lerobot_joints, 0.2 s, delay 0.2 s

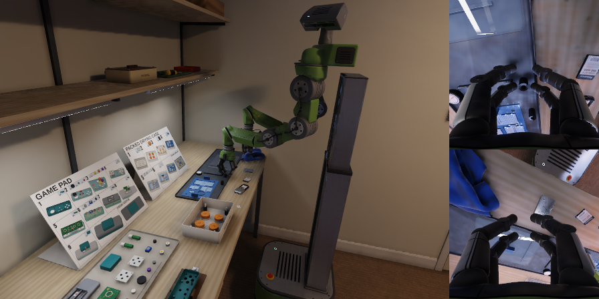R joints -1 -24 45 90 122 145 10, 403 -192 114, 0 0 -100, -40 91 0, 21, tips 18 -18 147, 18 18 147, -18 18 147, -18 -18 147. L joints -27 -1 48 41 33 -105 52, 480 -9 28, 0 0 -100, -99 15 0, 25, tips 18 21 146, 18 -20 147, -18 -20 147, -18 20 147. Torso joints 801. Base. Camera 82 1399 730, 27 -90 -35, -95 -30 3
{"right_j1.pos": -1.2, "right_j2.pos": -24.4, "right_j3.pos": 45.1, "right_j4.pos": 90.5, "right_j5.pos": 122.3, "right_j6.pos": 144.7, "right_j7.pos": 9.8, "right_grip.pos": 16, "right_thumb_x.pos": 18.0, "right_thumb_y.pos": -18.3, "right_thumb_z.pos": 146.7, "right_index_x.pos": 18.4, "right_index_y.pos": 18.3, "right_index_z.pos": 146.8, "right_middle_x.pos": -18.4, "right_middle_y.pos": 18.4, "right_middle_z.pos": 146.8, "right_ring_x.pos": -18.4, "right_ring_y.pos": -18.5, "right_ring_z.pos": 146.8, "left_j1.pos": -27.4, "left_j2.pos": -1.1, "left_j3.pos": 47.9, "left_j4.pos": 40.7, "left_j5.pos": 33.2, "left_j6.pos": -105.4, "left_j7.pos": 52.2, "left_grip.pos": 20, "left_thumb_x.pos": 18.3, "left_thumb_y.pos": 20.8, "left_thumb_z.pos": 146.4, "left_index_x.pos": 18.4, "left_index_y.pos": -20.5, "left_index_z.pos": 146.6, "left_middle_x.pos": -18.4, "left_middle_y.pos": -20.3, "left_middle_z.pos": 146.8, "left_ring_x.pos": -18.4, "left_ring_y.pos": 20.2, "left_ring_z.pos": 146.9, "t1.pos": 801.2, "forward.pos": 0.0, "left.pos": 0.0, "turn_left.pos": 0.0}

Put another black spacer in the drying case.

{"right_j1.pos": -1.2, "right_j2.pos": -24.4, "right_j3.pos": 45.1, "right_j4.pos": 90.5, "right_j5.pos": 122.3, "right_j6.pos": 144.7, "right_j7.pos": 9.8, "right_grip.pos": 17, "right_thumb_x.pos": 18.0, "right_thumb_y.pos": -18.4, "right_thumb_z.pos": 146.6, "right_index_x.pos": 18.4, "right_index_y.pos": 18.6, "right_index_z.pos": 146.9, "right_middle_x.pos": -18.4, "right_middle_y.pos": 18.7, "right_middle_z.pos": 146.9, "right_ring_x.pos": -18.4, "right_ring_y.pos": -18.0, "right_ring_z.pos": 146.3, "left_j1.pos": -27.5, "left_j2.pos": -1.3, "left_j3.pos": 48.0, "left_j4.pos": 40.8, "left_j5.pos": 33.2, "left_j6.pos": -105.4, "left_j7.pos": 52.3, "left_grip.pos": 11, "left_thumb_x.pos": 18.3, "left_thumb_y.pos": 15.0, "left_thumb_z.pos": 146.4, "left_index_x.pos": 18.4, "left_index_y.pos": -13.7, "left_index_z.pos": 146.7, "left_middle_x.pos": -18.4, "left_middle_y.pos": -13.0, "left_middle_z.pos": 146.9, "left_ring_x.pos": -18.4, "left_ring_y.pos": 12.5, "left_ring_z.pos": 147.0, "t1.pos": 801.2, "forward.pos": 0.0, "left.pos": 0.0, "turn_left.pos": 0.0}
